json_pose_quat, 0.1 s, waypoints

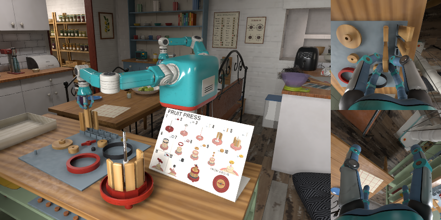R 393 -281 318, 0 0 -100, 0 100 0, 126, tips 0 -73 123, 72 0 123, 0 72 123, -72 0 123. L 429 506 192, 0 0 -100, 70 -71 0, 14, tips 0 13 123, 15 0 123, 0 -14 123, -14 0 122. Base. Camera -720 1426 632, 51 -80 -31, -84 -54 0
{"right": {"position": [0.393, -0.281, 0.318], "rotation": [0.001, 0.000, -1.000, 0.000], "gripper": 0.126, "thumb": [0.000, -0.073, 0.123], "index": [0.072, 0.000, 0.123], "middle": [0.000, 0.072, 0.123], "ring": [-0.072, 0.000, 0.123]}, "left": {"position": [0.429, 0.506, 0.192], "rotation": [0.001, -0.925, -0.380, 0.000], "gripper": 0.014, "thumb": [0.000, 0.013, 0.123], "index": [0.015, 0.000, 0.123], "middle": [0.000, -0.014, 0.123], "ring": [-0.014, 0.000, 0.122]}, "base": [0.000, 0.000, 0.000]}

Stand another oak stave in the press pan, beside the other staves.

{"right": {"position": [0.394, -0.281, 0.318]}, "left": {"position": [0.429, 0.505, 0.239], "rotation": [-0.003, -0.923, -0.385, -0.002], "gripper": 0.000, "thumb": [0.000, -0.004, 0.113], "index": [-0.009, 0.000, 0.109], "middle": [0.000, 0.008, 0.109], "ring": [0.006, 0.000, 0.110]}}
